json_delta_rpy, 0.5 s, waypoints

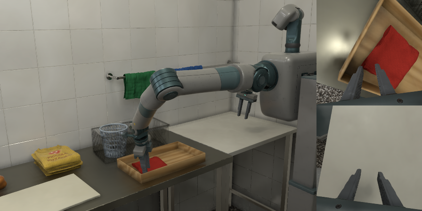R 570 -254 136, 17 3 -98, 97 18 17, 46. L 400 595 44, 21 -23 -95, 64 -70 31, 33. Base. Camera -841 1286 710, 83 -51 -24, -53 -85 -2

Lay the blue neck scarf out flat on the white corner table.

{"right": {"position": {"x": -0.1, "y": -0.2, "z": 0.1}, "rotation": {"roll": 0.1, "pitch": 0.0, "yaw": 0.0}}, "left": {"position": {"x": 1.1, "y": 4.8, "z": 49.4}, "rotation": {"roll": 0.8, "pitch": 0.9, "yaw": -9.8}, "grip": 0.35}}
